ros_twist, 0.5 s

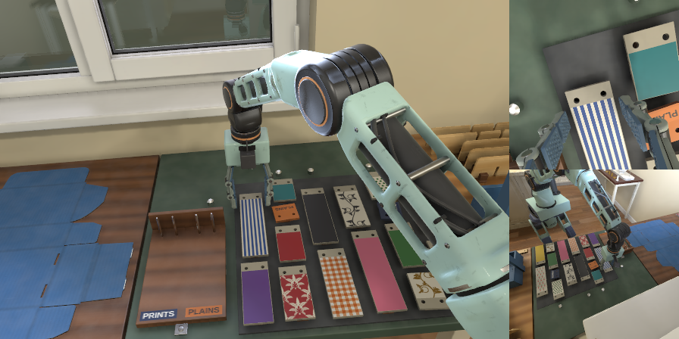R 676 45 36, 0 1 -100, -34 -94 -1, 68. Camera -15 299 703, 73 -28 -62, -40 -91 -5

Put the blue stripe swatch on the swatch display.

twist: {linear: {x: -0.002, y: 0.000, z: -0.001}, angular: {x: 0.00, y: 0.00, z: 0.00}}
gripper: {position: 0.046}
